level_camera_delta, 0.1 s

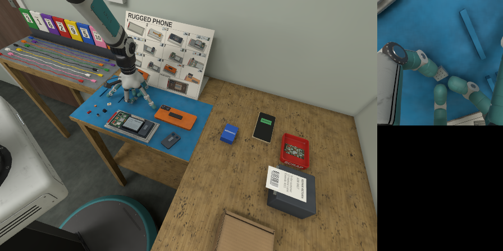R -220 598 625, 0 100 0, 29 0 96, 21, tips 0 -19 132, 113 -37 129, 11 15 132, -11 16 132, -110 -36 132. Base. Camera 604, 3 79 62, 100 -4 0

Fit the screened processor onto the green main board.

R500503501500500500501t500500500i500500499m499500500r500500500l497499497 B500500500
